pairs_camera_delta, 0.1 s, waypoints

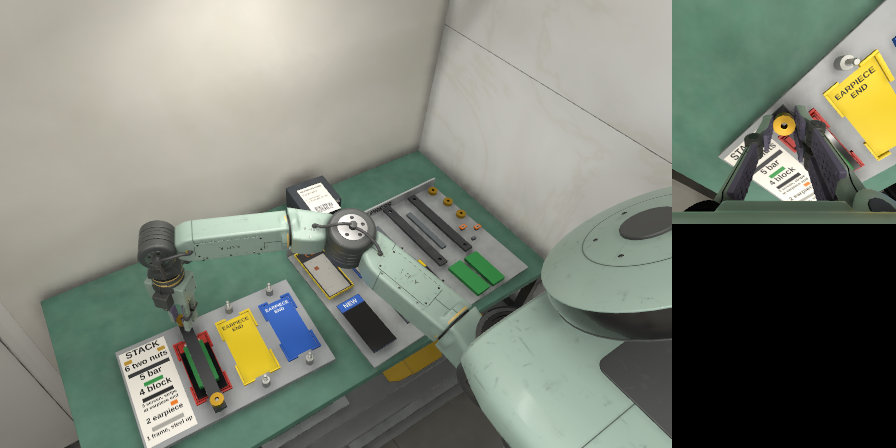R -342 206 1091, -4 68 73, 97 20 -13, 26. Base. Camera 1021, 4 -68 -73

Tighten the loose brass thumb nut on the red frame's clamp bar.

position x=-1 y=+0 z=-1 rotation rx=-1.6 ry=+26.2 rz=+28.3 grip=+7 | base forward=+0 left=+0 turn_left=+0.0
